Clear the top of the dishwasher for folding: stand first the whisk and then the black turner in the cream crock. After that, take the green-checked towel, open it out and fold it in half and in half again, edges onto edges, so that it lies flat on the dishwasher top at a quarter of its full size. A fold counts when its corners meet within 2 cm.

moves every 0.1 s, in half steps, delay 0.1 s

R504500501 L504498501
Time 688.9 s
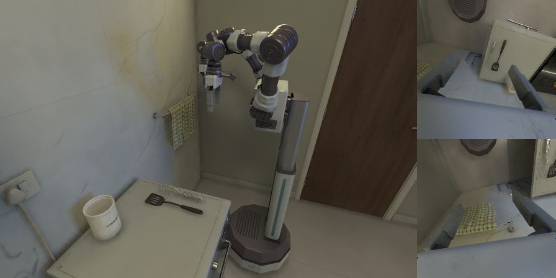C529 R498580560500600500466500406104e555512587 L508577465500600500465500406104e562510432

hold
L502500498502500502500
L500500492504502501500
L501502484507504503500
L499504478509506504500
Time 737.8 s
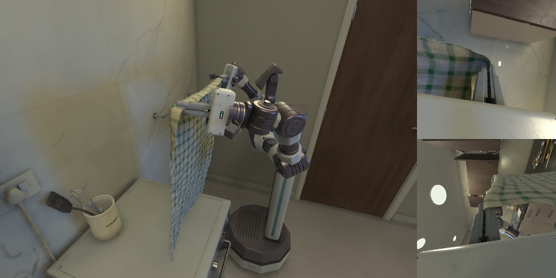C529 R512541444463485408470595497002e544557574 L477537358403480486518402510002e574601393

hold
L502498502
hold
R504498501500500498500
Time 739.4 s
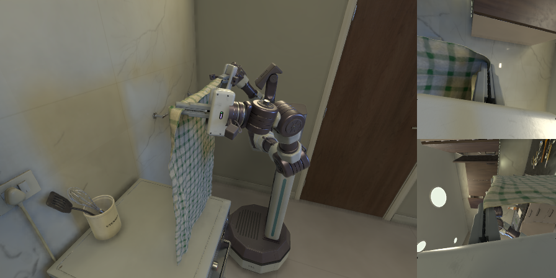C529 R512541443462486409472596497002e544557573 L477538358403481485518402510002e574601393

hold
hold
hold
hold
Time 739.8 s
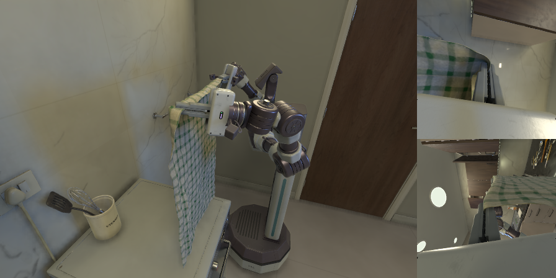C529 R512541443462486409471596497002e544557573 L477538358403481485518402510002e574601393

hold
hold
hold
hold
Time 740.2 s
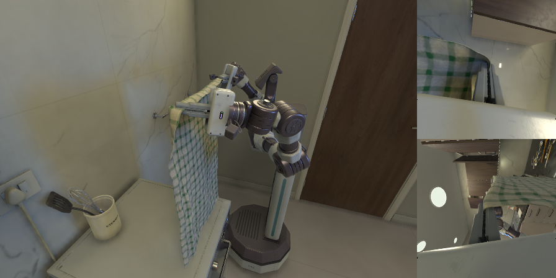C529 R512541443462486409471596497002e544557573 L477538358403481485518402510002e574601393

hold
hold
hold
hold
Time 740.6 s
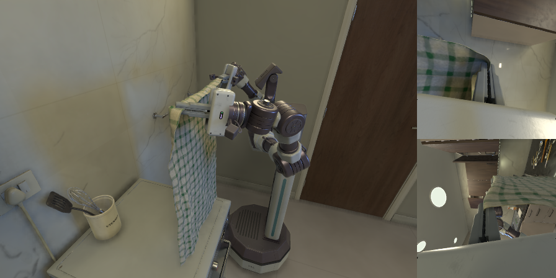C529 R512541443462486409471596497002e544557573 L477538358403481485518402510002e574601393

hold
hold
hold
hold
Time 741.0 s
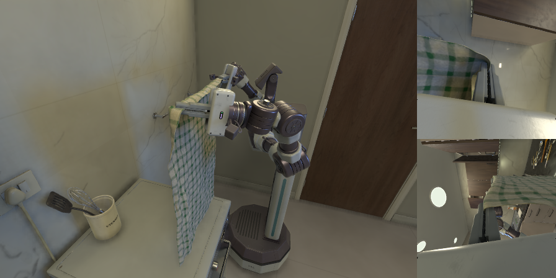C529 R512541443462486409471596497002e544557573 L477538358403481485518402510002e574601393

hold
hold
hold
hold
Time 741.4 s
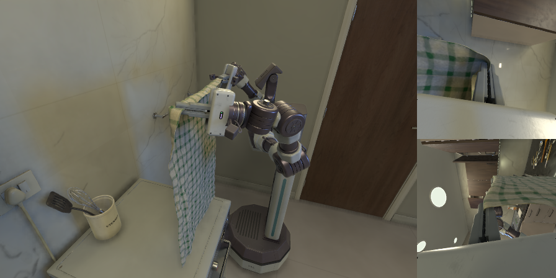C529 R512541443462486409471596497002e544557573 L477538358403481485518402510002e574601393

hold
hold
hold
hold
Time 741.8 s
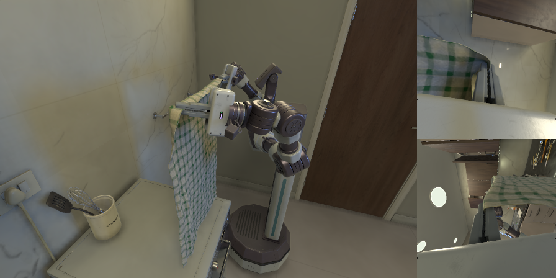C529 R512541443462486409471596497002e544557573 L477538358403481485518402510002e574601393

hold
hold
hold
hold
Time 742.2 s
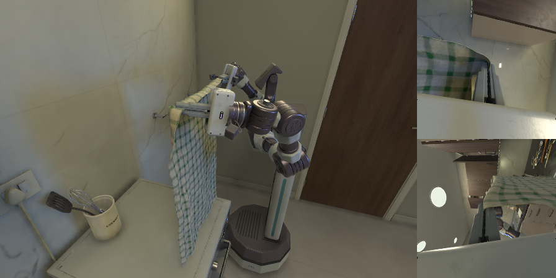C529 R512541443462486409471596497002e544557573 L477538358403481485518402510002e574601393

hold
hold
hold
hold
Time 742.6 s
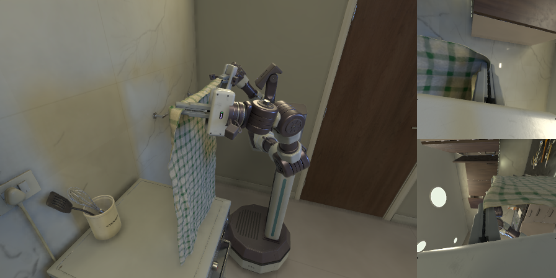C529 R512541443462486409471596497002e544557573 L477538358403481485518402510002e574601393

hold
hold
hold
hold
hold
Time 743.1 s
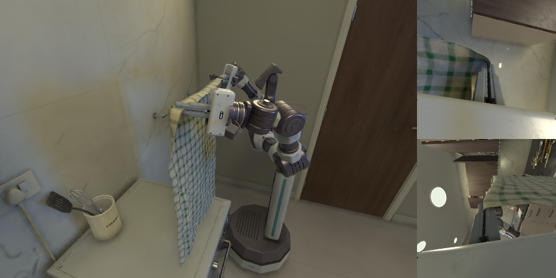C529 R512541443462486409471596497002e544557573 L477538358403481485518402510002e574601393

hold
hold
hold
R501504506 L503502504500500498500
R498512509502502498500 L501510506501502496500
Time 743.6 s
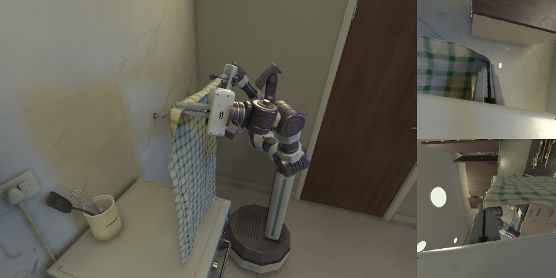C529 R512541443462486409471596497002e544557573 L477538358403481485518402510002e574601393

R486524513501502494500 L494520509505502495500
R475532517502504491500 L484530511507502494500
R460538523502506489500 L465538517507504493500
R446540527500506488500 L452540522507504493500
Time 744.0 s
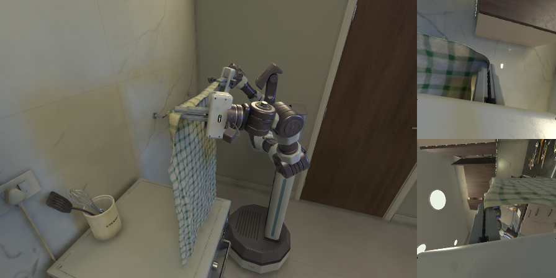C529 R508546446460488409475597499002e542559575 L475542359402485485514401507002e573602392

R435540530498506488500e474530512 L438538525507502493500
R429538531498506490500e476530511 L428538529505500493500
R425536532498508490500e473532510 L427536531503500493500
R425536532498510490500e473534506 L427536531503500493500
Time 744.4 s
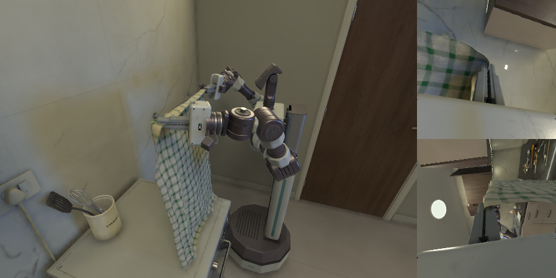C529 R494555451455491411483598499002e536565579 L461551364401491487509400502002e566605392

R425540532498510490500e473536506 L426540529502498491500
R427544531498510490500e474538503 L428546529500498492500
R427554531498510490500e474542503 L428556529500498492500
R430562529498510490500e474544501 L430562529501498494500
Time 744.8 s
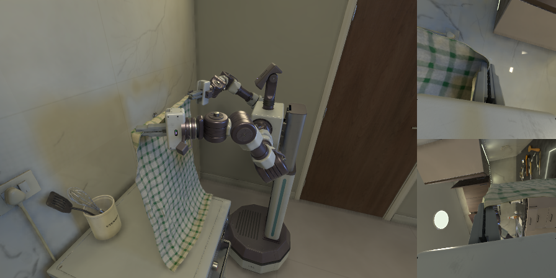C529 R477564458448493415490599498002e531572581 L445560370401497486503400501002e556607392

R432568528498510490500e473546499 L432568528503498493500
R438570527500512492500 L438570525502498491500
R444574526501512494500 L442576524500498492500
R446574523501510496500 L446580523501498494500
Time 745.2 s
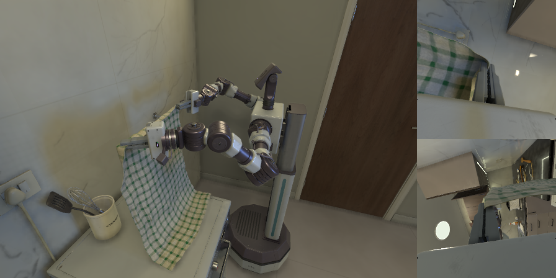C529 R462578463442496419496600498002e526581582 L429575376401503485497400500002e549611393

R448576523502510498500 L449580521501498494500
R452576522500510498500e482548493 L449582521500500492500
R452576522500510498500 L449584521500500492500
R452576522502510500500 L449584521501498494500
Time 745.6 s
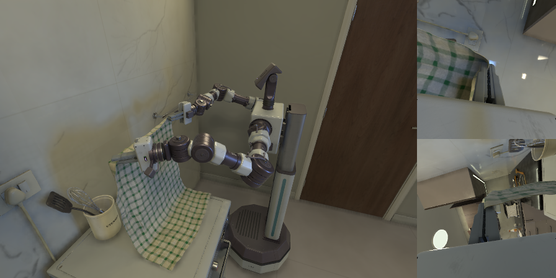C529 R450595468436498423499600498002e521592582 L417593380402509484491400499002e545613394

R452576522502510500500 L451582520501498494500
R452574522502510500500 L451580520503498493500
R457568521502508498500 L457574517501498494500
R465558517502506498500e492540481 L462564516501498494500
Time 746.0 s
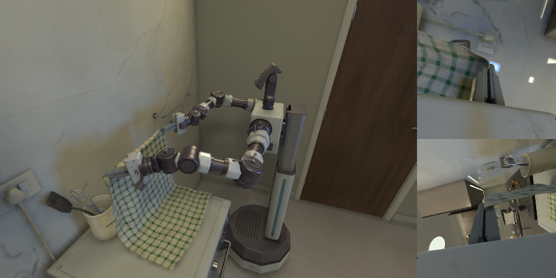C529 R438611472431499428499600500002e518603581 L405611385402514484486401498002e537616396

R476540513500506500500e496526482 L476542513
R488522509 L488524509500500498500
R497508507 L499508504
hold
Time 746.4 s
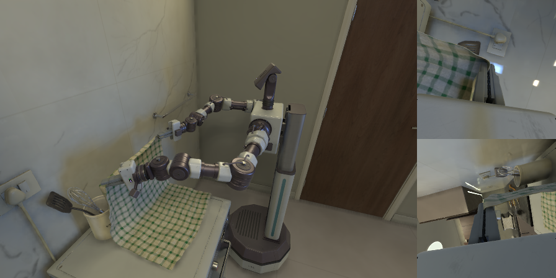C529 R432621475428499430499600500002e517609579 L399622387403517483483402498002e532619398

R505498503 L504496501
hold
hold
hold
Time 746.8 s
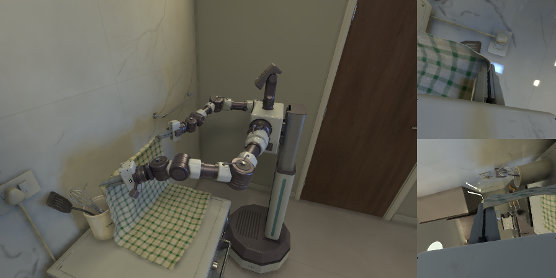C529 R432621475428499430499600500002e517610579 L399622387403517483483402498002e531620398

R507498505 L502496502
R507498507
hold
hold
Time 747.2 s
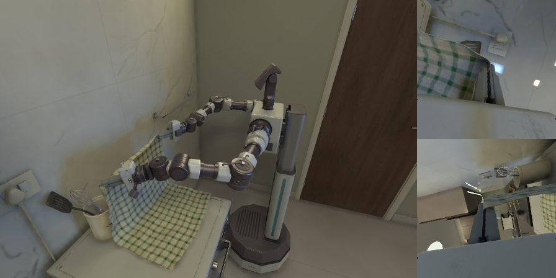C529 R432622475428500430499600500002e517610579 L398622387403517483483402498002e531620398

hold
hold
hold
hold
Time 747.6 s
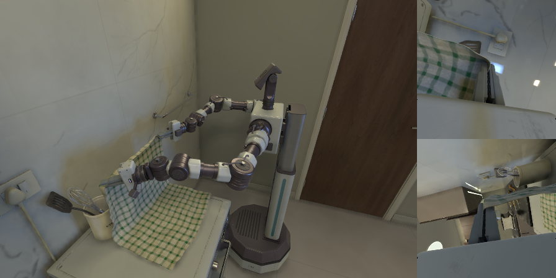C529 R432622475428500430499600500002e517610579 L398622387403518483483402498002e531620398

hold
hold
R503502504 L498502502
R499510504502502498500 L493510504
R495518503 L485518507500498502500
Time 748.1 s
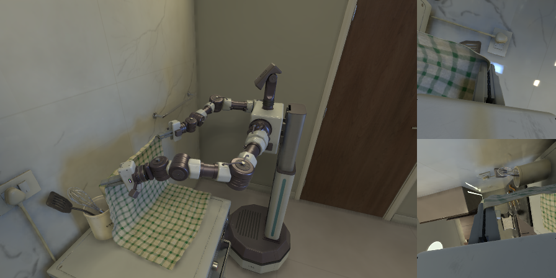C529 R432622475428500430499600500002e517610579 L398622387403517483483402498002e531620399

R493524504502502498500 L479524508503498504500
R493526504502502498500 L477528509
R495528503502502498500 L479528508500498502500
R498530502502500498500 L484528510
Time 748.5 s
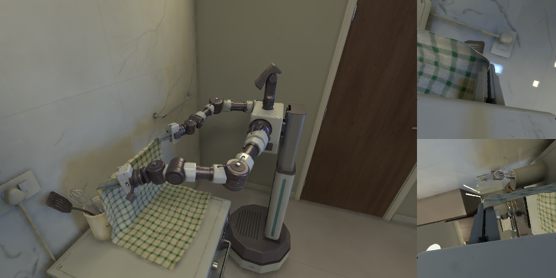C529 R430627475427502431501600501002e516613578 L393628388403517483484401496002e527623401

R502532502503498495500 L491532506500500500500
R521544494505494495500 L514544497501504496500
R545560482505488495500 L538558486502506489500
R562570475507482494500 L559568480503506483500
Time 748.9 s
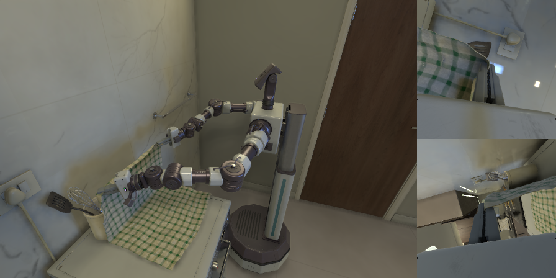C529 R430635475429505430504600504002e516617577 L391636389403517483483402496002e525625402

R568574474507480494500e498526498 L569570478502508481500
R568574474507478493500e501524494 L569572478502510481500
R570576473507478493500e501528494 L569574478502510481500
R570576473507480494500 L569574480500510482500
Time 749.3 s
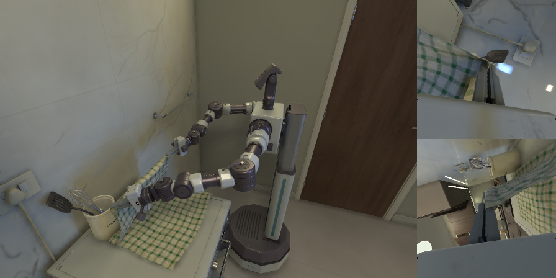C529 R443651469439512421507599509002e516622579 L404651384405530489470405496002e535619397

R570574473507482494500 L569574480501512484500
R570568473505484497500 L571570477501514485500
R570566475505484497500 L571568477501514485500
R572568475504486497500e509554494 L571568479499514486500
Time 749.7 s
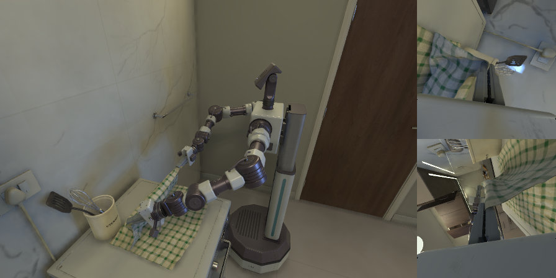C529 R457667463451517415509599515002e516630578 L418668379409541498459409498002e542613395

R570566475504486497500e508558488 L571568479499516486500
R569564478504486497500e513564493 L571566479499516486500
R567558478504488499500 L567560480500514488500
R563550479502490500500 L567552480498514490500
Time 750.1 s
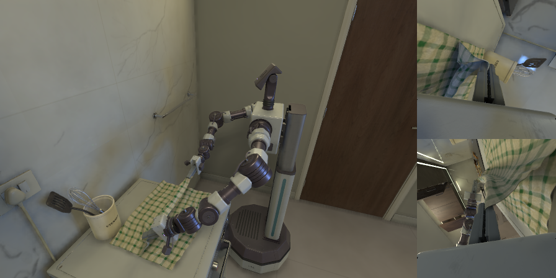C529 R472682457461520410509598518002e518641577 L433683375414551507450414504002e544612394

R561542479502492500500e516552489 L566548482496516491500
R559538480502492500500 L565544480496516491500
R558538482500492500500e518552490 L562542483496514491500
R552534485e521550492 L556536484496512493500
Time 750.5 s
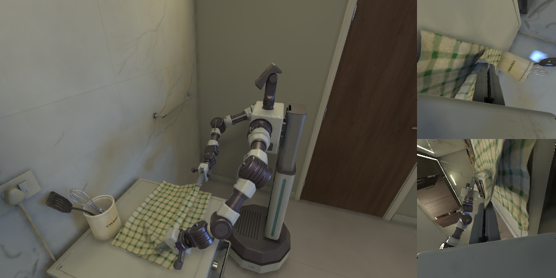C529 R485692452466522408508598520002e522652576 L446694370419557515444418511002e544614394

R544526487498496500500e521546492 L546528486499508494500
R534518489498498500500e516530489 L537520490501504496500
R527516492496500501500e512524487 L531516494501502496500
R522510496 L522508496502502498500
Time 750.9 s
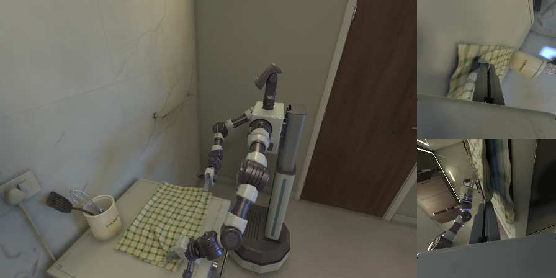C529 R494698449469520407507598519002e526661575 L456701367423561520441421516002e543618394

R516508497498500500500 L516506499502500498500
hold
R504500501
hold
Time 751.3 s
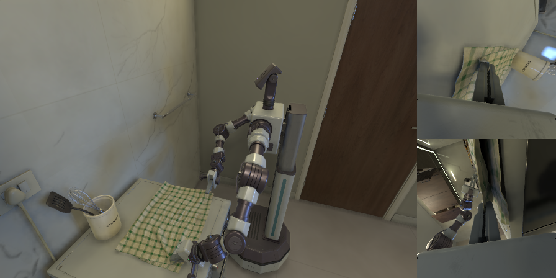C529 R497700448469519407507598517002e527664574 L459703365424562521440422515002e543620394

hold
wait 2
R493486506 L491484506500498502500
R480472510 L476468511501496504500
R465456517 L457450519501492506500
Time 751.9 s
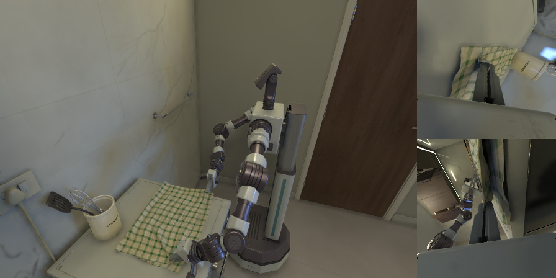C529 R495698449469519407507598517002e527663574 L458701366424561520441421515002e543619394

R453444522502502500500 L444436526500490508500
R448436525 L439430529500488508500
R448436523502500500500 L436428527502488508500
R446436523502502500500e480442510 L436428526502488508500
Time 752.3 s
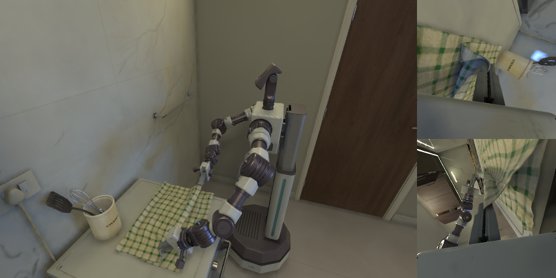C529 R485687453468519407507598518002e522654578 L445688371419557514444418510002e546611394

R444436524e481440506 L435430524500488510500
R440432527500506500500e488452511 L434428526500486512500
R436430527498512502500e491460508 L430426527501484514500e490510502
R435428530496516503500e491460504 L428426529499484516500
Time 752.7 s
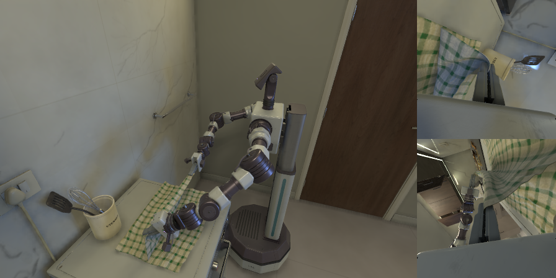C529 R472673458465520408508598518002e519643581 L431674376414551507450414504002e545607394

R431428531496518503500 L428428529499484516500
R429428531495520503500 L428426527500482518500
R432428528495520503500 L430426527500484518500
R436428527493520506500 L434426526498486519500
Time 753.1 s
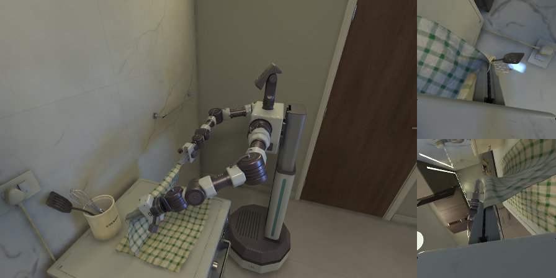C529 R457658464453516413508599514002e517635583 L415659382408539496461408498002e542611395

R440426525491522506500 L435426524498488521500
R442428524491522506500 L437428523498488521500
R444426524491522508500 L439428523498490521500
R448432525493522507500e496472480 L445434522498490521500
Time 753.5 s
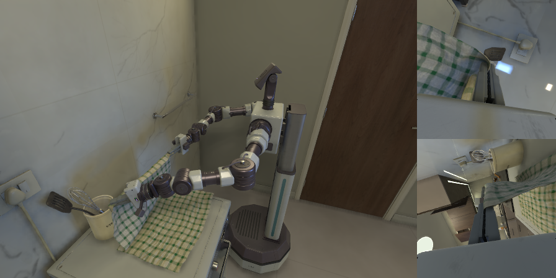C529 R443643469440509421505600507002e517630583 L400644387404526487474403496002e534619397

R457442521493518506500 L455444520498492519500
hold
R508500500500500500500 L506498501500500500500
R539536490504492497500 L537532490500504492500
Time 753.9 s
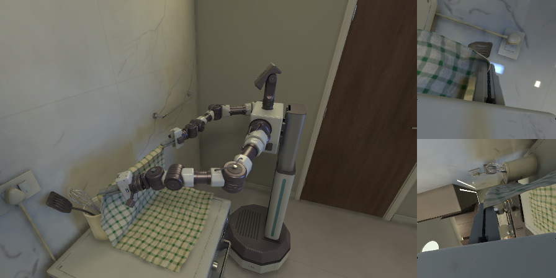C529 R435634472432504427503600503002e516626581 L392636389403517483483401496002e526626401

R560562482505484495500 L560558482501506485500
R570574475507480494500 L569570480503508483500
R572578475509478494500 L571574479502510481500
R572578475509478494500e504528499 L569578480502510481500
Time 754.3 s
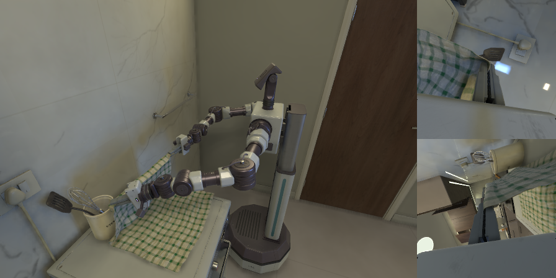C529 R447647468441510420506600508002e517631583 L404648386405527488473404496002e534619397

R571578477507480494500e503526493 L569576478502510481500
R573574477505482495500 L569574480500512482500
R574572474505482497500 L571570477501514484500
R572570475505484497500 L569570480501516485500
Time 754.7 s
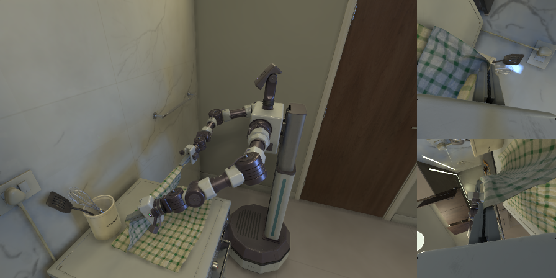C529 R462664462454516413508599513002e518637583 L418665381408540496460408498002e541611395

R574572474505484497500 L571570479499516486500
R573570477505484497500 L569568480499514486500
R571568477504484497500 L569568480499514486500
R569560478504488499500e510534480 L565564480500516488500
